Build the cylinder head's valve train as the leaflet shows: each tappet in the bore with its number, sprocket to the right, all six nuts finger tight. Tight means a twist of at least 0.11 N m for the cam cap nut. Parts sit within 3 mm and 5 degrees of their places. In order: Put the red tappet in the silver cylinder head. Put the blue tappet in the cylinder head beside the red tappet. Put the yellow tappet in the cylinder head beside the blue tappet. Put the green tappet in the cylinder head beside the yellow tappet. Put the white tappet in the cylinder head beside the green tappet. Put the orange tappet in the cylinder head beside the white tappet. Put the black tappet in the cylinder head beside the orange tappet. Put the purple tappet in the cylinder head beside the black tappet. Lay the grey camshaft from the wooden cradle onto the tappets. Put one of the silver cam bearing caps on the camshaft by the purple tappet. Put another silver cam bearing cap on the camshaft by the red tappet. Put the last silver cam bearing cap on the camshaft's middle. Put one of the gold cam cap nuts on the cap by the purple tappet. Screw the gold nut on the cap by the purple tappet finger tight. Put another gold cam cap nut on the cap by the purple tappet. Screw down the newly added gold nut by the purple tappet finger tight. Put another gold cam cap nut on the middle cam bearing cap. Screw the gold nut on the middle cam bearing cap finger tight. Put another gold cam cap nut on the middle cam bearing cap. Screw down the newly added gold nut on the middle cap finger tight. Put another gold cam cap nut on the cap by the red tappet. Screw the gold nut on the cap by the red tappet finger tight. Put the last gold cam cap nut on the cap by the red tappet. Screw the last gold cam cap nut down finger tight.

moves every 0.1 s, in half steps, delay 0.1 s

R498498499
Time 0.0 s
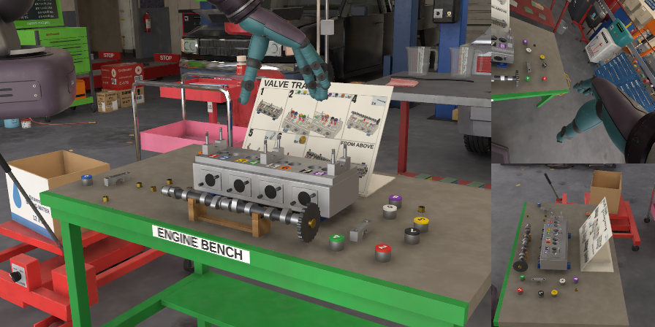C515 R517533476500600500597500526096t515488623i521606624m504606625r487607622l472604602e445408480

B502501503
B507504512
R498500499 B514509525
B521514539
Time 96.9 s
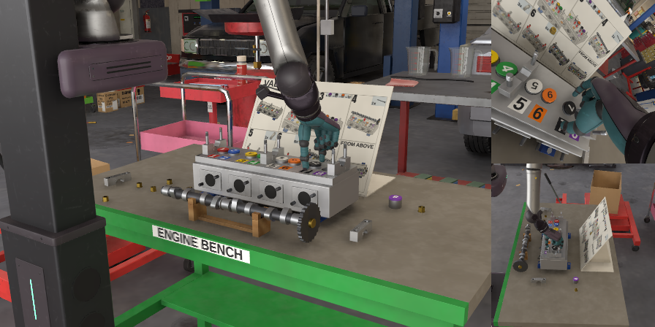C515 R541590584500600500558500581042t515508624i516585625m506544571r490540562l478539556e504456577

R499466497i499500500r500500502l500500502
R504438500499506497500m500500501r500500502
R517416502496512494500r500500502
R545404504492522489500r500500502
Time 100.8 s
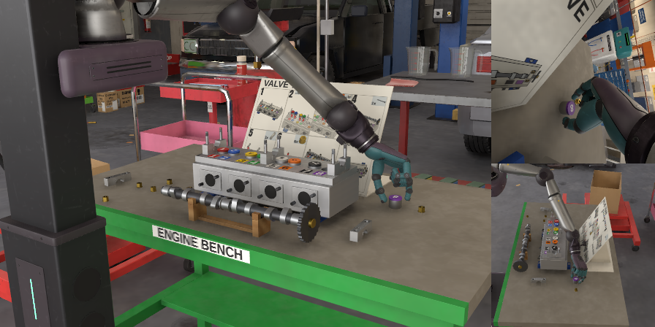C515 R591615588507590458599500517025t515519624i515575625m506543574r490540566l479539560e498504595

R499500497t500504500i500495500m500501500r500500499l500501500
Rt500503500i500496500m500500501r500500501
Rt500498500i500501500l500500501
Rt500503499i500497499m500500499r499500500
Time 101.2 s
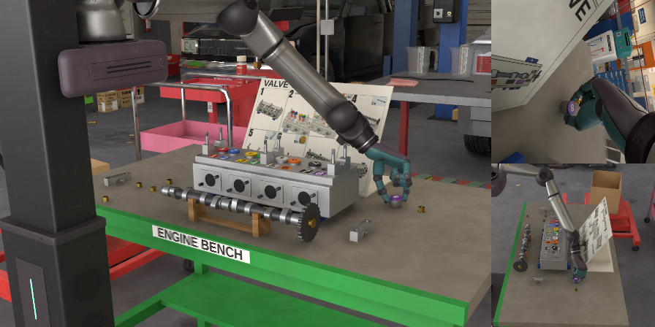C515 R591615588507590458599500517016t515525624i515568626m506544574r490540565l479539559e498505595

Rt501508498i501492498m500500497r500500497l500500497
Rt501509498i501491498
Rt501510498i501490498m500500497r500500497l501500497
R498488499m500500497r500500497l501501498
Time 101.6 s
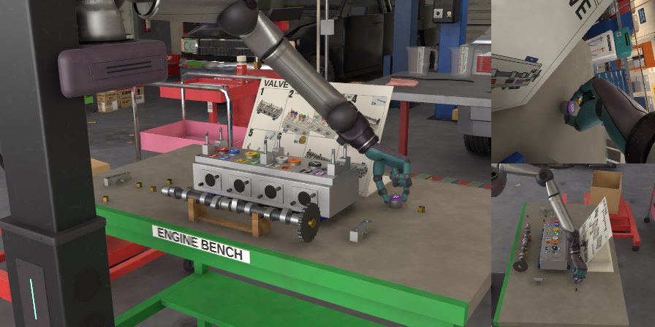C515 R591615588507590458599500517015t515526624i515567625m506544571r490540563l479539557e498505595

R498472499m500500497l501501498e506470501
R494446499500494500500m500500497r500500497l500500498e500444513
R486418497500488500500m500500497r500500497l500500498
R470392494500478500500
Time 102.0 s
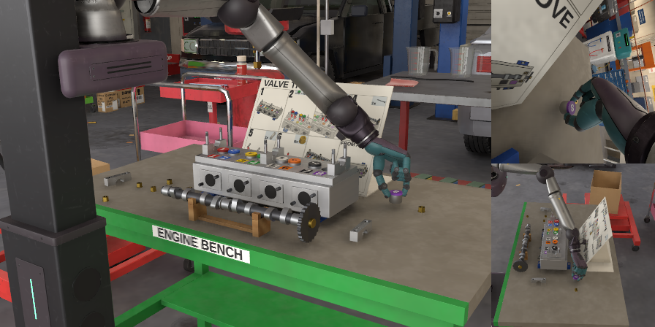C515 R591610587508590458598500518014t515526624i515567625m507544568r490540560l479540555e498501596

R452372489500470500500m500500497r500501497l500501498
R448386488500470500500
R462424492
R480466495501490503500t500509498m500501498r500501499l500501498
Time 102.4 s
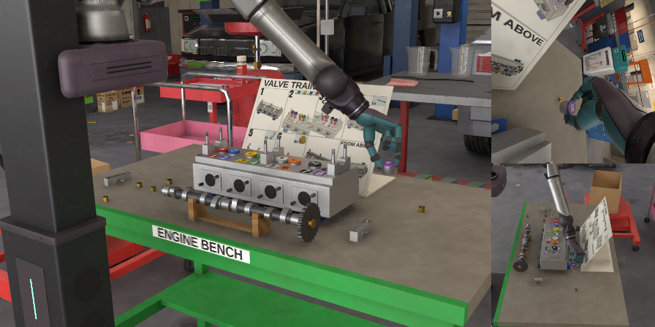C515 R584591586515590460594499533014t515526624i515567625m507544565r490541557l478541552e491482603

hold
hold
Rr499501499
hold
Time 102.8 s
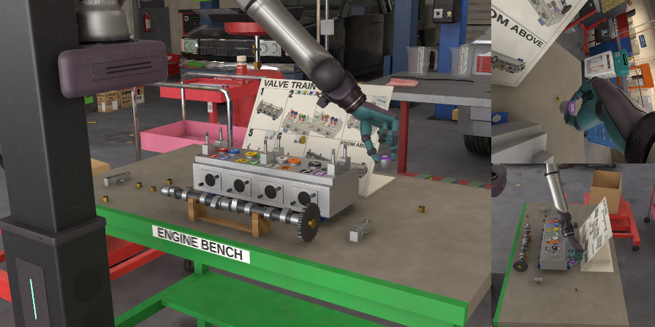C515 R583589586515591460593500536015t515526624i515567625m507545563r490542557l478542551e490477604

hold
R487482496500494500500
R474464494500488500500
R460442491500480500500
R446428487500472500500
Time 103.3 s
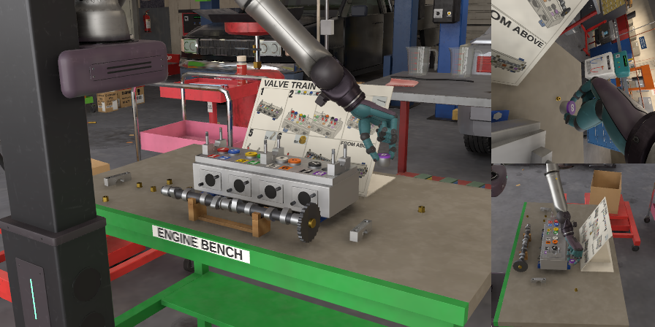C515 R582587586516591461592500538015t515526624i515567625m507545563r490542556l478542551e489475604

R426412483500464500500
R406402478500456500500e421428530
R390412475500456500500e416440530
R382436473500458500500e424460527
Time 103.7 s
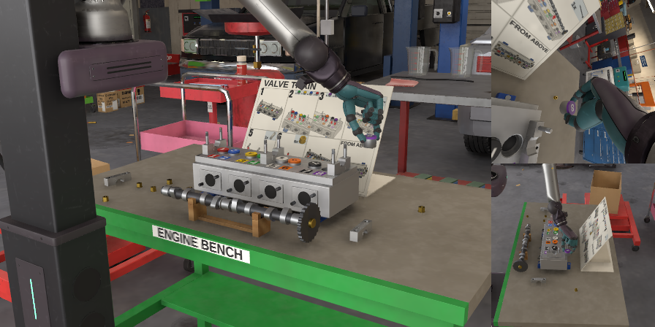C515 R571574584523591464584500555015t515526624i515567625m507545563r490542556l478542551e479465608

R392486475500462500500
R410530478500466500500
R437572482499470502500
R461590488499474502500
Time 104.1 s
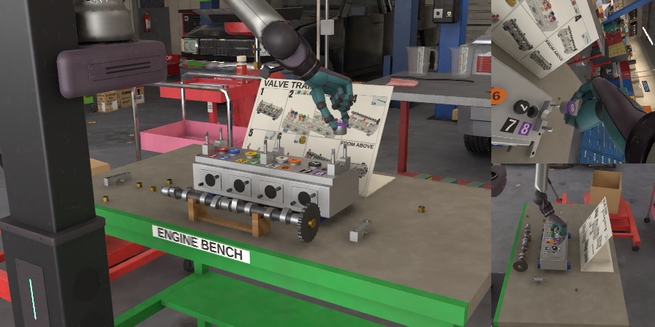C515 R554568580531590471569499572015t515526624i515567625m507545563r490542556l478542551e468463613

R479584492500480500500
R489564495502486501500e518570504
R496538496
R497520496
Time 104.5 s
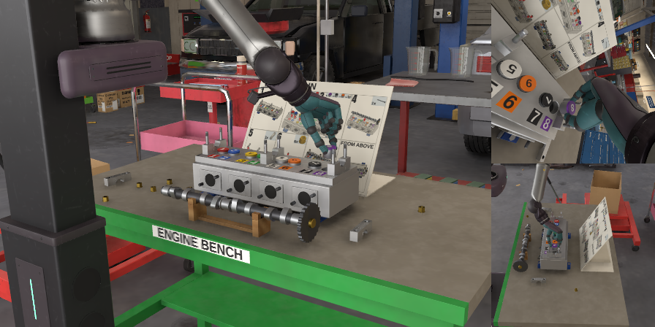C515 R549582579535590474559500580015t515526624i515567625m507545563r490542556l478542551e471477616

hold
hold
hold
hold
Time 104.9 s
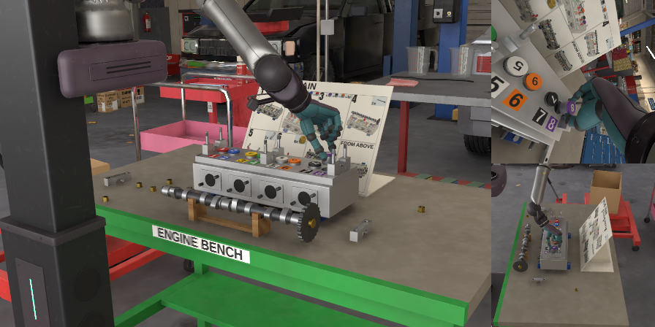C515 R549585579534591475558500581015t515526624i515567625m507545563r490542556l478542551e472479616

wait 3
R501500498
hold
hold
R499498497
hold
R499498497
R499502497
R499508497
R499516497
R499520497
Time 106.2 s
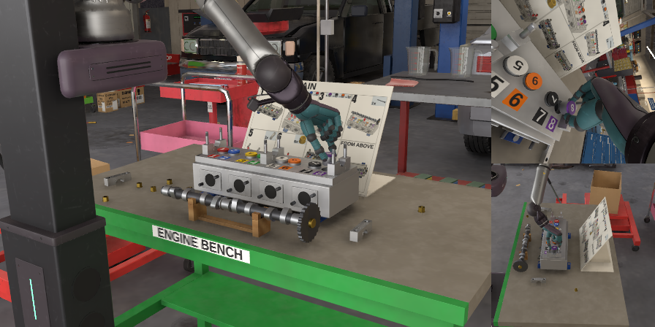C515 R549585579534591475558500581015t515526624i515567625m507545563r490542556l478542551e472480616

R499522497
R499522497
R498518499
R499512497
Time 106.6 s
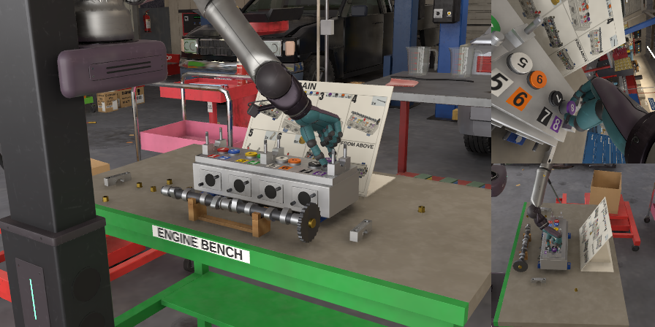C515 R549588579534591476558500581015t515526624i515567625m507545563r490542556l478542551e473483616

hold
Rt499509498i502490497r500501500
hold
hold
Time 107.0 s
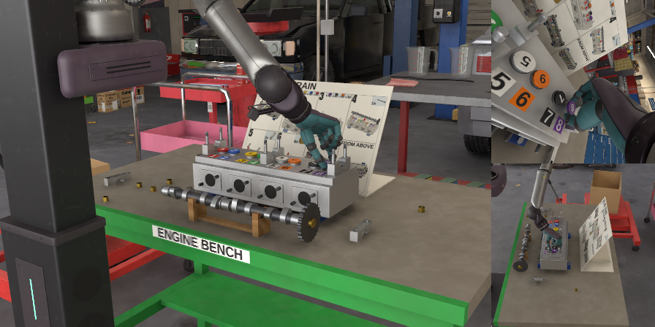C515 R549590579534591476558500581015t515526624i515567625m507545563r490542556l478542551e473484616

R499498497t500504499i500495499
R499496497t501500500i499500500r500499500
Rt501498500i500502500
Rt500496500i500504500
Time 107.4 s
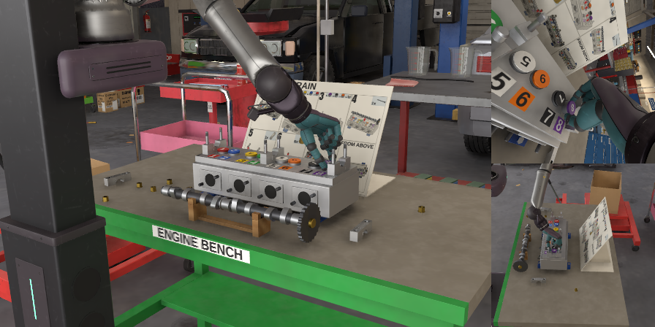C515 R549590579534591476558500581016t515525624i515567625m507545563r490543556l478542551e473484616

Rt499489500i500511500m500499503r500499502l500499501
Rt500484500i500518500m500499506l501498505
Ri500514500r500499506l500499504
Rm500500506r500499504l501498504
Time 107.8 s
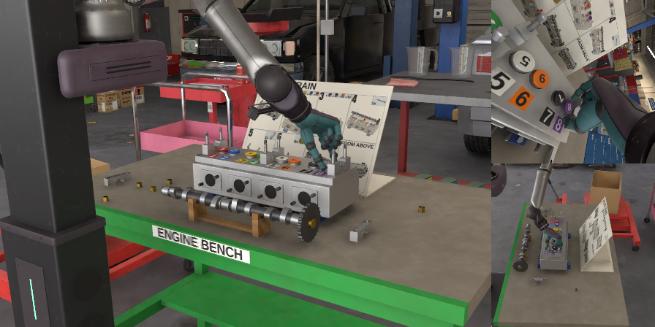C515 R549590579534591475558500581030t515516624i515578625m507544566r490541558l478541552e473484616

Rm500500506l500499504
Rr500500502l501499504
R500496500r500500502l500501503
R501482498r500500502l501500502
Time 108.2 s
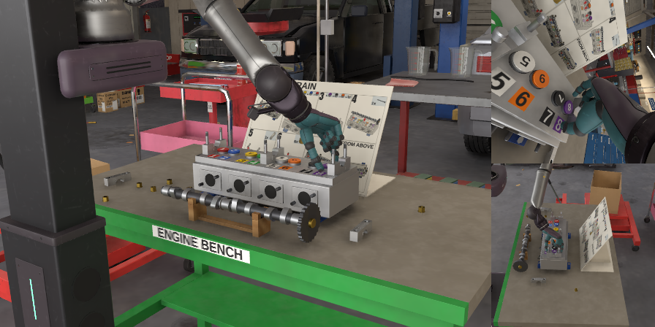C515 R549590579534591475558500581042t515508624i515586625m507544573r490540562l478539557e473484616

R497466496r500500502
R487456494r500500502
R472456488503500504500r500500502e488460501
R445466475505500507500e492468498
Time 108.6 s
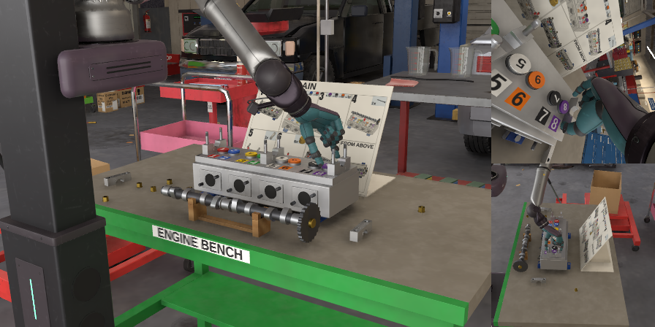C515 R548586579534591475558500581042t515508624i515586625m507544574r490540565l479539559e472480615

R418478462509500513500e496474498
R391492450513500520500e508484493
R375504442517500524500
R367518439520500528500
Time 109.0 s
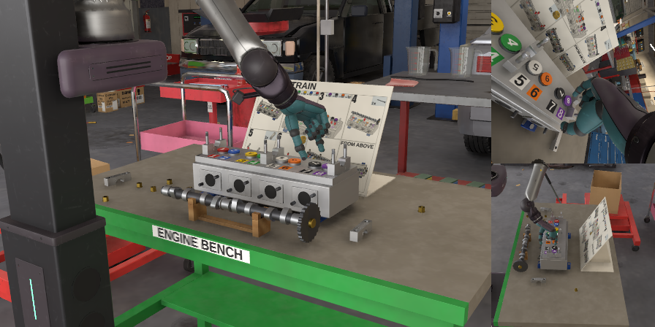C515 R537581574529593479558500581042t515508624i515586625m507544574r490540566l479539560e471475615

R367528439522500529500
R369540440521500530500e568556467
R375550442520500528500e569578465
R389562449517500524500
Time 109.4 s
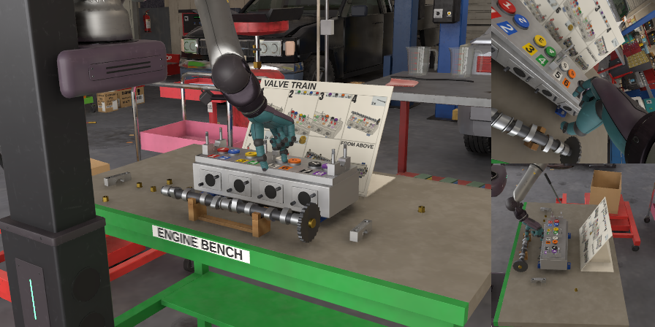C515 R514585565515598490558500581042t515508624i515586625m507544574r490540566l479539560e480479611

R410570460514500521500
R440566473511500514500
R466554483508500511500
R484534492
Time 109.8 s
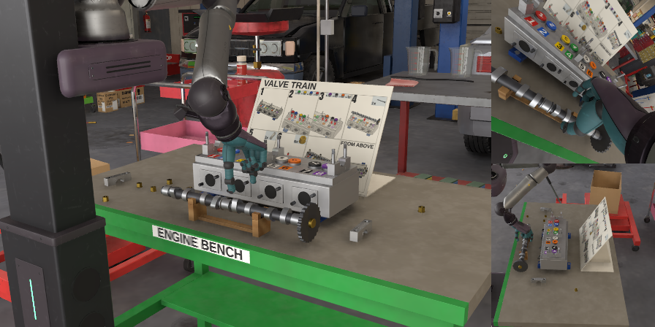C515 R498596558503600498558500581042t515508624i515586625m507544574r490540566l479539560e489494605

hold
hold
R499500497
hold
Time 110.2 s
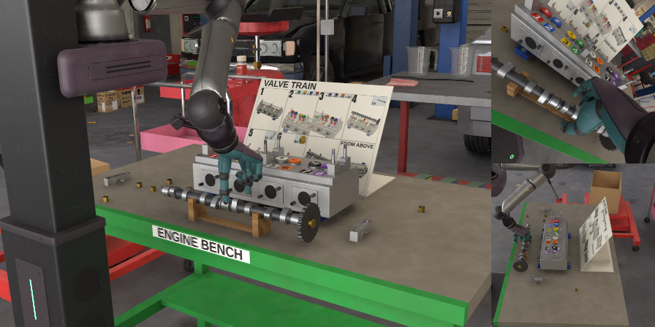C515 R496600558500600500558500581042t515508624i515586625m507544574r490540566l479539560e491498603

hold
Rt500500501i500501501m500500502
Rt500495501i502507501m499501514
Rt500488501i505512501m498513535
Rt500483499i506513500m499543547
Rt500485498i506513498m500554536
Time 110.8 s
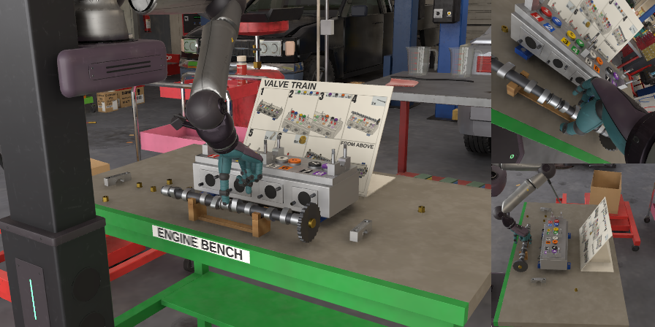C515 R496600558500600500558500581051t515503625i517593626m506544589r490540566l479539560e491498603

Ri504508498m502549517
Rm501527502
Rm501512500
Rt500501500i501499500m500500499
